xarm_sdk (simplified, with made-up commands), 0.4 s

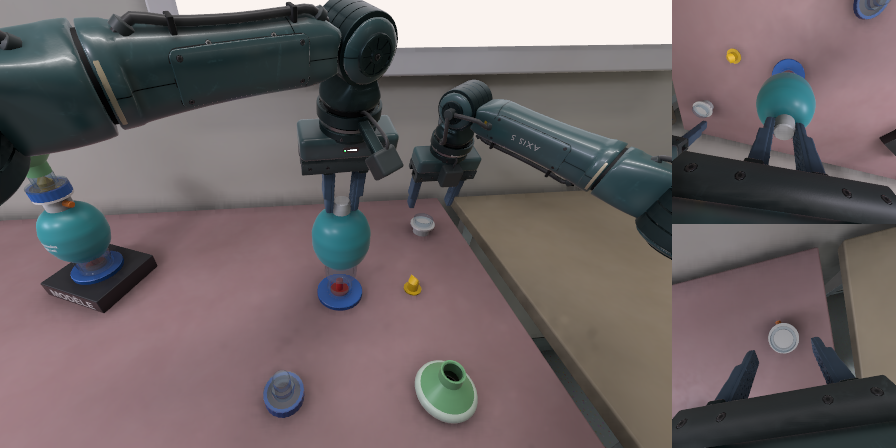R 575 -374 90, 24 -5 -97, -20 -98 0, 68. L 469 -146 193, 23 -3 -97, 13 99 0, 25. Base. Camera 113 -26 431, 77 -24 -59, -30 -95 0
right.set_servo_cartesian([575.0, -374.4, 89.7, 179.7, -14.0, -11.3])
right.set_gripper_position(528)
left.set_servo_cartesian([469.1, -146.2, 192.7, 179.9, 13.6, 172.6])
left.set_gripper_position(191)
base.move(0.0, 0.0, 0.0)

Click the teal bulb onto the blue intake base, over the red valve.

right.set_servo_cartesian([575.0, -374.3, 89.8, 179.7, -14.0, -11.3])
left.set_servo_cartesian([470.8, -144.2, 185.0, 179.9, 13.6, 172.7])
left.set_gripper_position(0)
base.move(-0.1, 0.1, 0.0)
